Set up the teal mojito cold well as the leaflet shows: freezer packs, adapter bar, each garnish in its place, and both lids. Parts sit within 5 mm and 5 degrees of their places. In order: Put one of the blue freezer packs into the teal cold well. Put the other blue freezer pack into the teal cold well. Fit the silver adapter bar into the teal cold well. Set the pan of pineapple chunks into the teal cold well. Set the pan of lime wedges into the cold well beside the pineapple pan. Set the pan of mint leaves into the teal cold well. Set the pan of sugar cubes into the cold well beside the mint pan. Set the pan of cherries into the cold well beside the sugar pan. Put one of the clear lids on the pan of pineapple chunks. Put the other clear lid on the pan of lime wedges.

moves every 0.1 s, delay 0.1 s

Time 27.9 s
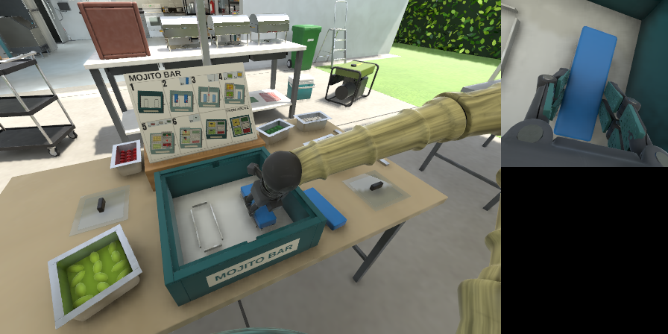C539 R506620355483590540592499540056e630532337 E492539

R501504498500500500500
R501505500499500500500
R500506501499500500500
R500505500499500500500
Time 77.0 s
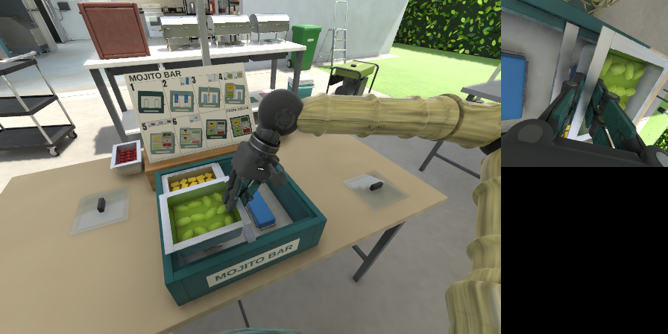C539 R489593332458589482419454464014e634553342 E492539

R500516500501500498500
R500508500502500496500
R501503500502500496500
R500503500501500496500
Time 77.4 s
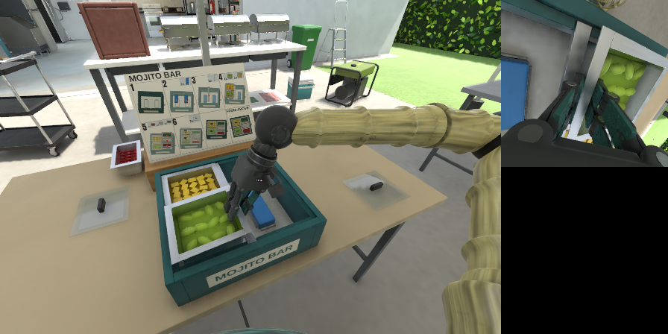C539 R489600333463592484416460462014e631553344 E492539

R500502500501500497500
R499500500501499497500
R499498500501499498500
R500498500501500499500
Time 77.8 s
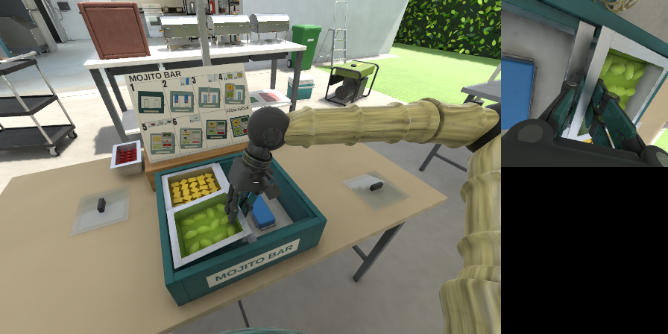C539 R489602333470594487414467461014e627550346 E492539

R500498499501500499500
hold
R499498499
R499498498
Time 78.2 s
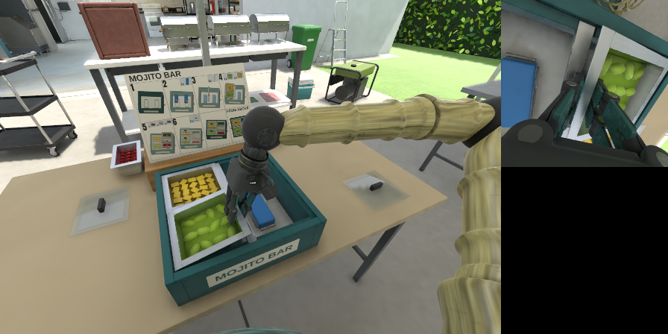C539 R489602333472595488413470461014e626549347 E492539

R498498498499500501500
hold
R499498499
R500498499500500501500
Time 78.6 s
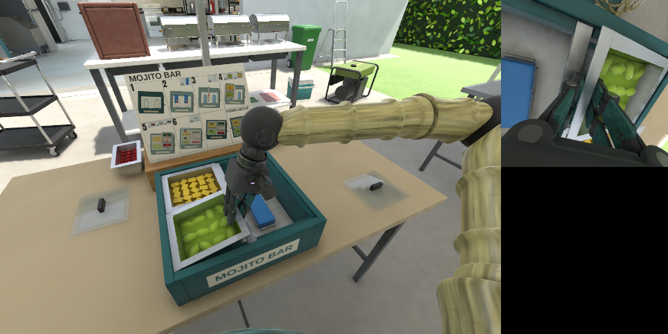C539 R489602332472595488413470461014e625549347 E492539

hold
hold
hold
R499500500500500500510
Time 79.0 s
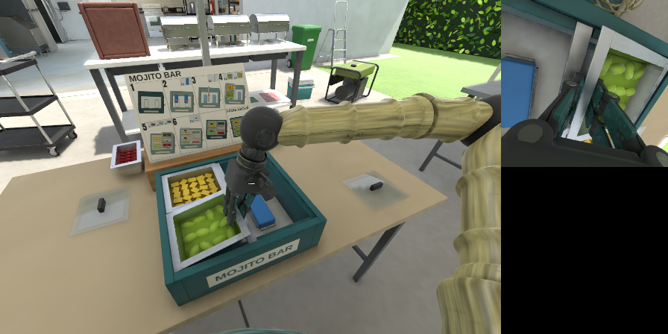C539 R489602332473595488413470461014e625548347 E492539

R499500500500500500504
hold
R500499500
R501499500
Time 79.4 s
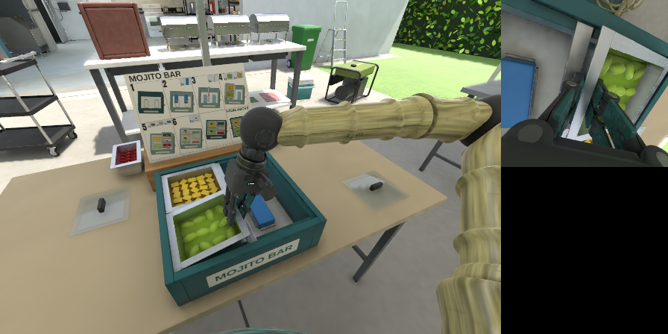C539 R489602332473596488413470460018e625548347 E492539

R502499500
R502500501
R501500501
R500499500
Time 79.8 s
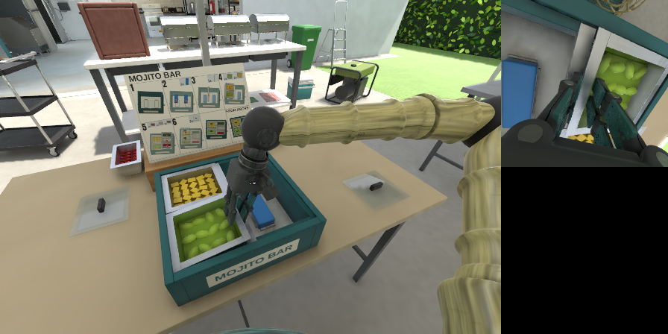C539 R489602332473595488413470461019e626549346 E492539

R501499500
hold
R501499500
R501499500
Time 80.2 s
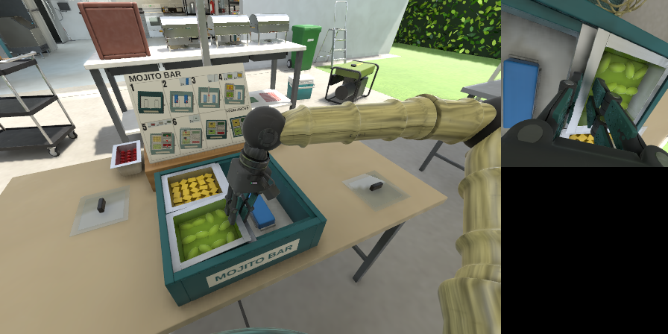C539 R490602333473596488413470461019e626549346 E492539

R502499501
hold
R501499500
R501499500
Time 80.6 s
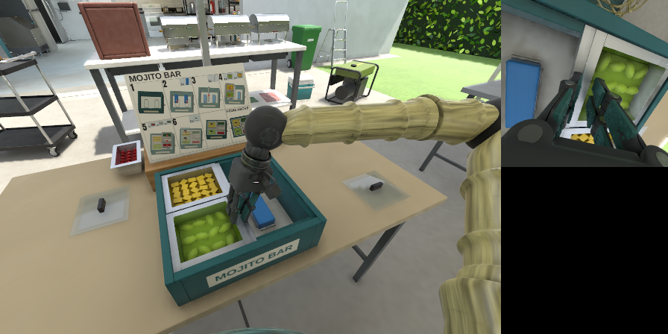C539 R491602333473595488413470461018e627549346 E492539

R502500501
R503500501
hold
hold
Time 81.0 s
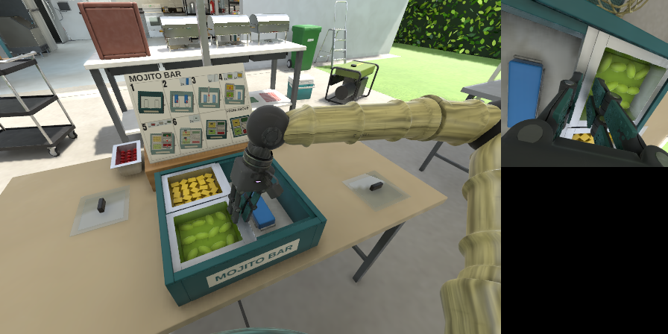C539 R492602333473595488413470461018e628549345 E492539

R499500500
hold
R499499499
R499494499
R500487500
R500474501
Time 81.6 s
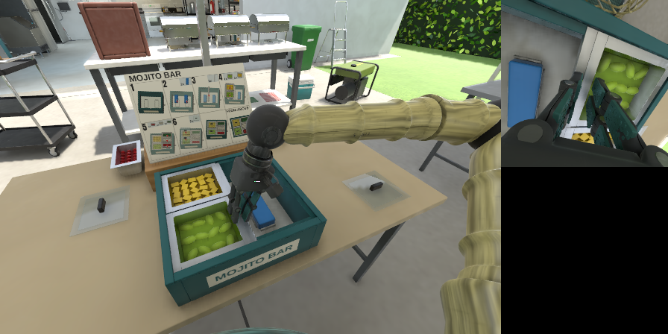C539 R492600333473595488413470461018e628548345 E492539

R501465504500501500515
R505469517500505501500e507493492
R511480533500509501500
R516492545500512501500
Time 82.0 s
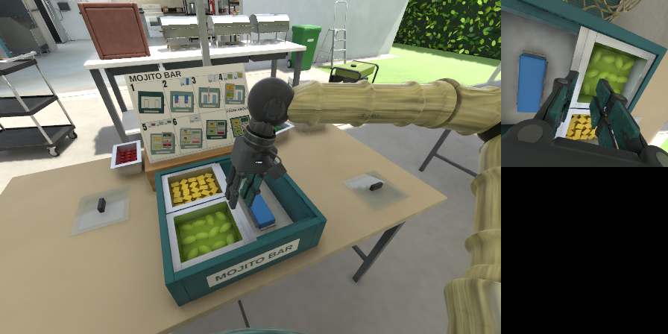C539 R494586341471595491411469467033e631544341 E492539

R517500549500514502500
R517504550501515502500
R518504551501515501500
R518505551501514501500
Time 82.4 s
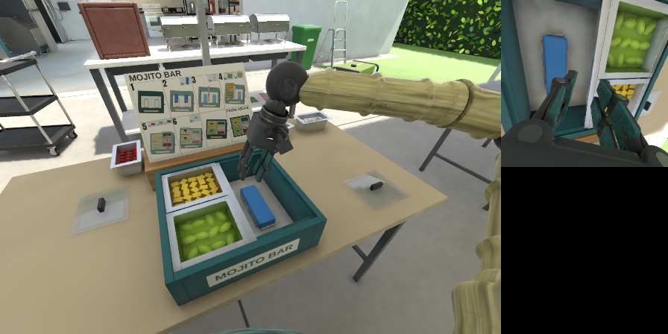C539 R501586360467594496407467484033e637547337 E492539

R518505551501514502500e507510496
R518505550501515502500e507511497
R518504550501515502500
R518504551502515501500
